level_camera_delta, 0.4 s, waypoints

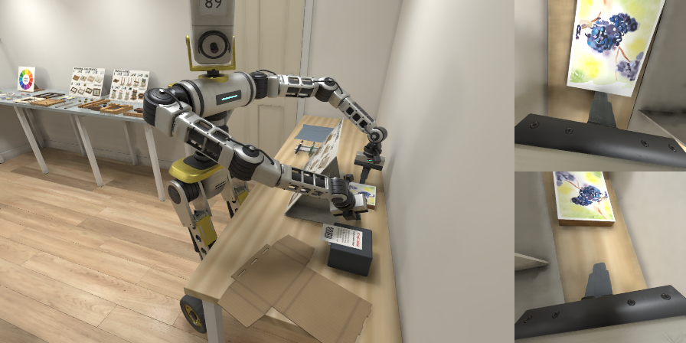R 355 583 743, 56 75 36, 82 -45 -35, 0. L 456 578 980, -12 99 -6, -92 -9 39, 0. Base. Camera 606, 0 48 88, 100 0 0

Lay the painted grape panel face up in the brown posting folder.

R500500500500500500500 L485501457500500500500 B500500500
